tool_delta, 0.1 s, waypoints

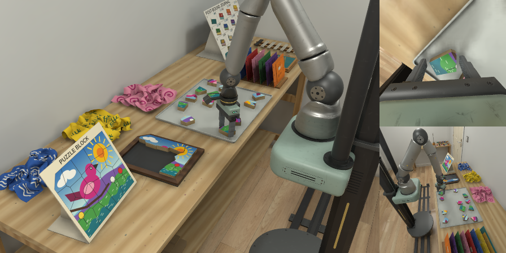R 154 824 1295, 0 100 0, -38 0 93, 71. Base. Camera 1651, 1 53 85, 100 -1 0

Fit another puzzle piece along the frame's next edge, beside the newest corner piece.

R500499500500500498483 B500501500
